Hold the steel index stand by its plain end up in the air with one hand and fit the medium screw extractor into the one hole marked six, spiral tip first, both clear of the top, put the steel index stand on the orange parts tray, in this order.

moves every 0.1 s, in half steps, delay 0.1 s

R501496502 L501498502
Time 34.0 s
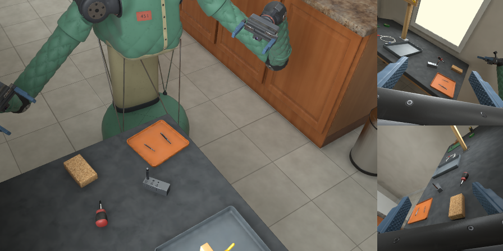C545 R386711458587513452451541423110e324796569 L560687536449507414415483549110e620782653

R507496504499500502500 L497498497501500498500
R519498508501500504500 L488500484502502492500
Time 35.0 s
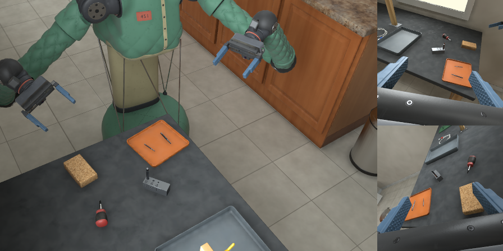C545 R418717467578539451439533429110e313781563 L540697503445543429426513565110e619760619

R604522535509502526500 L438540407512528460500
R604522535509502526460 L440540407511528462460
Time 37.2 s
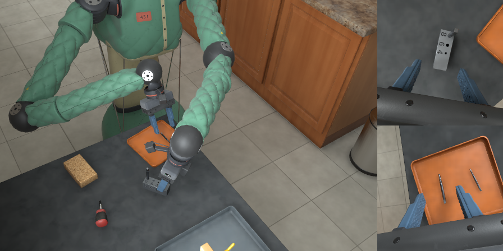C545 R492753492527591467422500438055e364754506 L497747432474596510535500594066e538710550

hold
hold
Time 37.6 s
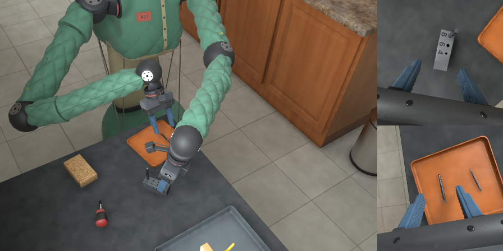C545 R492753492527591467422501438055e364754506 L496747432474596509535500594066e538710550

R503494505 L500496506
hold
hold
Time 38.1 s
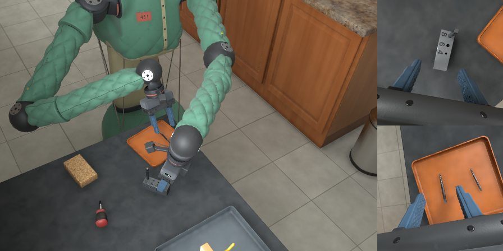C545 R492752492527591467422500438055e365754506 L496747432474596509535500594066e538710550

R501498502500500500463 L500498506500500500490
R501504502 L502504507
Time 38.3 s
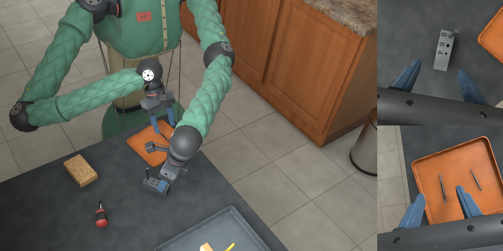C545 R493752492526591467422500438055e365754505 L496747432474596509535500594066e538710550

R500512500 L500516508
R501524496499502502500 L500530508
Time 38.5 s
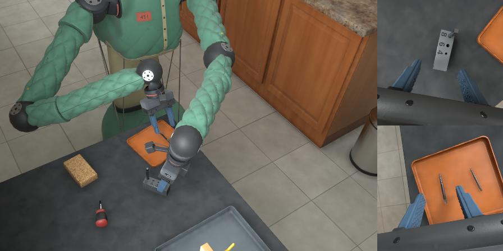C545 R493753492527591467422500438041e364754506 L497748432474596510535500594056e539711550

R502530494 L499542510500498500500
R501528496 L499546510
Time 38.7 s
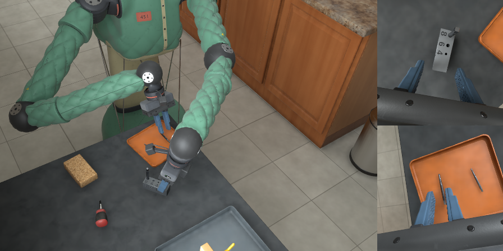C545 R493756492526591467421500438018e364755507 L496752432474596509535500594056e540714551

R501520498 L499540510
R499514502 L498530508
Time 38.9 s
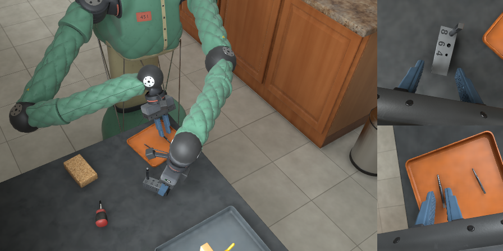C545 R493759491525591467421500438018e363756507 L496757433474596509534500594056e541717551

R501508502 L500520506
R501504502 L501508504
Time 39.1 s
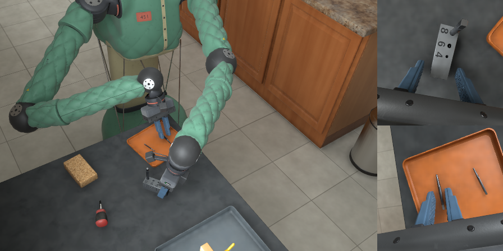C545 R493761491525591467421500438018e363757508 L496760433474596509534500594056e541718551

L501500504
hold
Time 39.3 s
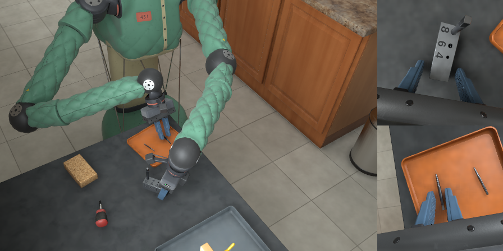C545 R493761491526591467421500438018e363757508 L496761433474596509534500594056e541719551

hold
R501498502500500500482 L501496504500500500460
L501496504500500500460
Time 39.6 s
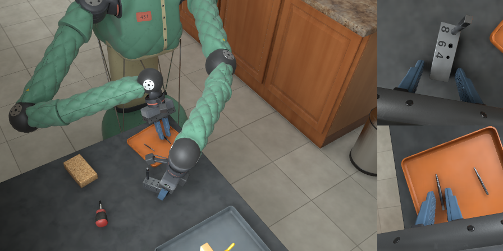C545 R493761491526591467421500438018e363757508 L496761433474596509534500594056e540719551

L500496506500500500460
L500496506500500500465
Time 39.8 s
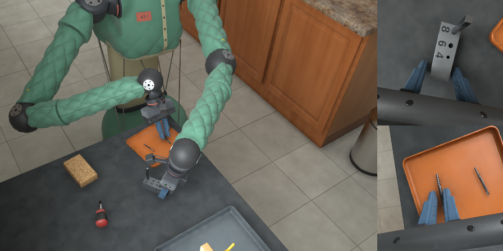C545 R493761491526591467421500438005e363757508 L496761433474596510534500594030e540718551

hold
hold
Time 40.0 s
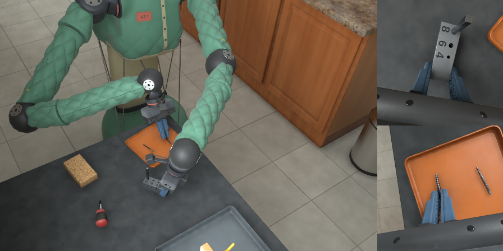C545 R493761491526591467421500438005e363757508 L496761433474596510534500594030e541719551

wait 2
R499484502 L500482506
R499466502498500499500 L500468508500498500500
R496438501496490501500 L502442515500492500500
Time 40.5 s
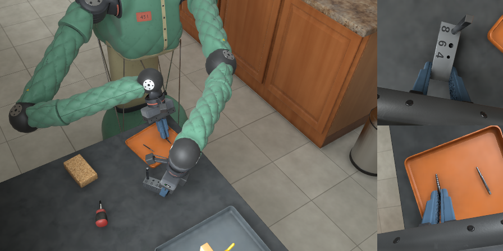C545 R493760491526591467421500438005e363756507 L496760433475596510534499594030e541718551

R490418499491476503500 L503424524499484502500
R485416495481456509500 L506414535499470502500e538500511
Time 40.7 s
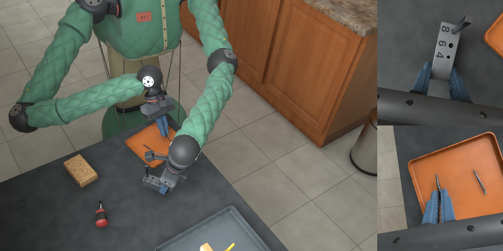C545 R492753490527590466424498435005e363752505 L496755434475596508530499595030e546716552

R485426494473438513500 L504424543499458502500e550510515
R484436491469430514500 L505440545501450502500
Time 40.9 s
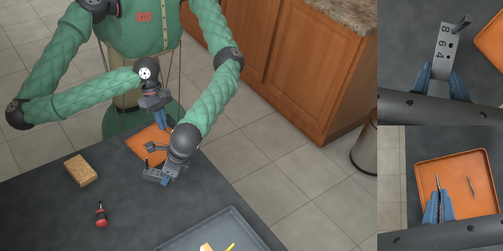C545 R490745490530589464437490423005e359746505 L497747438474596505519500598030e553718555

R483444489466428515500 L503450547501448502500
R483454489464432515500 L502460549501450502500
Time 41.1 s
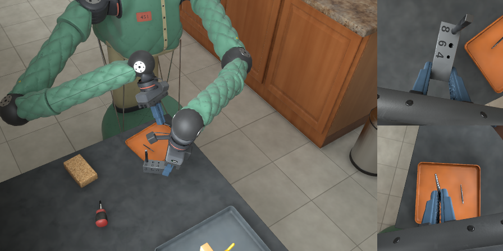C545 R488739488535586463459478411005e354741505 L497742442473596500500500600030e561719557

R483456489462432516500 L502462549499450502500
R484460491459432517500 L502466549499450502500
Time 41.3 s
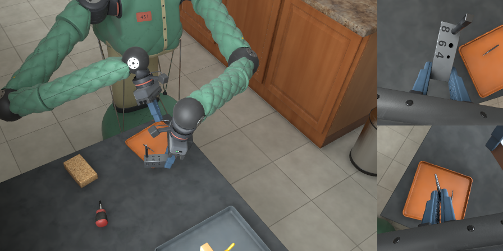C545 R487735487540583461483464408005e349737506 L497738447474596495482500598030e567721560

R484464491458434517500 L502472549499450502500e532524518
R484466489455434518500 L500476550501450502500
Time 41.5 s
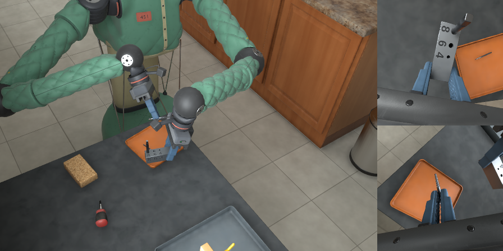C545 R485731486544580459507451413005e344734508 L497735452475596490465501594030e572723562

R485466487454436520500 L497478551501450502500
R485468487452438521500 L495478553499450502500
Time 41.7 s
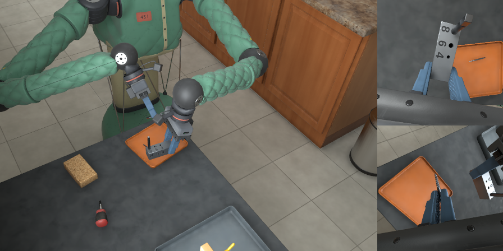C545 R483728484549576457530439426005e339731510 L497734457477596486448500586030e575725565

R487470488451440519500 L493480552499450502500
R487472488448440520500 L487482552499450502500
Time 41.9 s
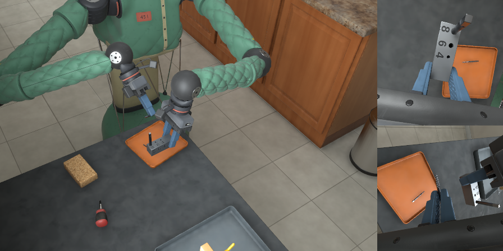C545 R482725483553572456548431446005e334728513 L496732462480596482434501575030e578726566

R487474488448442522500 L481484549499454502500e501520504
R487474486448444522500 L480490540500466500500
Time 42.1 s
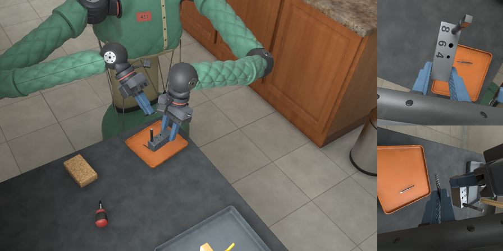C545 R480723481558568454562427470005e330726515 L495731467483596479422500562030e580727567

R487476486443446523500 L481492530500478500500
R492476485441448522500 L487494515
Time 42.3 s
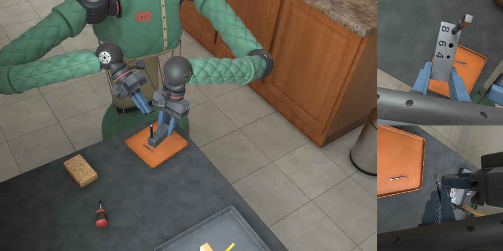C545 R479720479562564454571429497005e326724518 L493731470486596477415500553030e579728567

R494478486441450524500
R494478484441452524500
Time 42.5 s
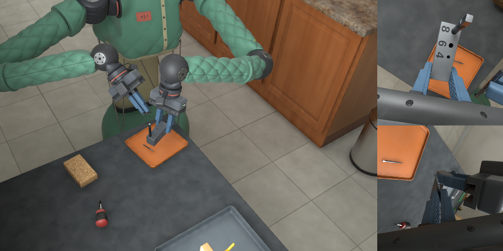C545 R478718478566559452574438525005e323722520 L492731471487596477414501551030e579728567

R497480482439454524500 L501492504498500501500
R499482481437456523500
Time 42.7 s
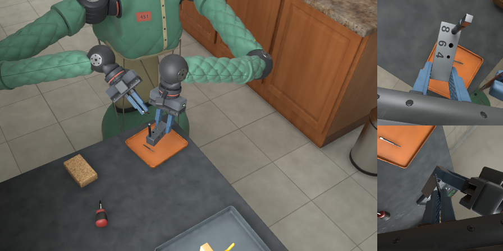C545 R478717476569554452572452549005e320720522 L492731471487596477414500551030e579728567

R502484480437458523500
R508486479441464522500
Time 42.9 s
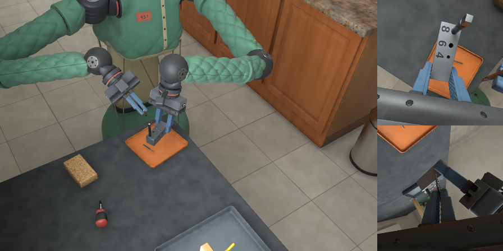C545 R478715473572549451566471569005e318719523 L492731472487596477414501551030e579728567

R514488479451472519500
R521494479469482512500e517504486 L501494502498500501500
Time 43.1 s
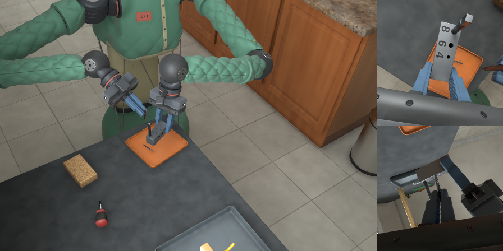C545 R478714471575545451559491581005e319719523 L492731472487596477414501551030e579728567

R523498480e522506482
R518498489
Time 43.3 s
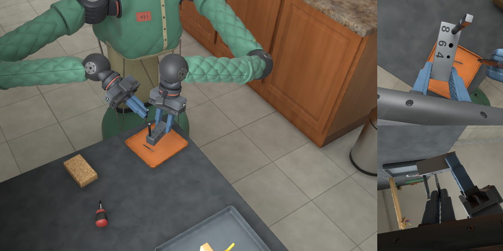C545 R480714468576543451554500584005e320719522 L492731471487596476414501551030e579729568

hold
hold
